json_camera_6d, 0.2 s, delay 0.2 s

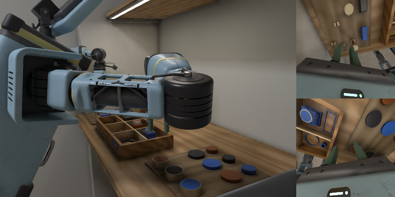R 36 101 778, 4 98 19, 88 6 -47, 49. L -268 -43 1316, 3 98 19, -3 19 -98, 24. Base. Camera 358, -4 -98 -19
{"right": {"position": [0.036, 0.101, 0.778], "rotation": [0.469, -0.185, 0.864, 0.883, 0.057, -0.466], "gripper": 0.049}, "left": {"position": [-0.268, -0.043, 1.316], "rotation": [0.999, -0.024, -0.038, -0.032, 0.195, -0.980], "gripper": 0.024}, "base": [0.000, 0.000, 0.000]}

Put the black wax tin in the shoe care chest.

{"right": {"position": [0.051, 0.124, 0.721], "rotation": [0.186, -0.197, 0.963, 0.982, 0.002, -0.189], "gripper": 0.049}, "left": {"position": [-0.268, -0.043, 1.316], "rotation": [0.999, -0.024, -0.038, -0.032, 0.195, -0.980], "gripper": 0.024}, "base": [0.000, 0.000, 0.000]}
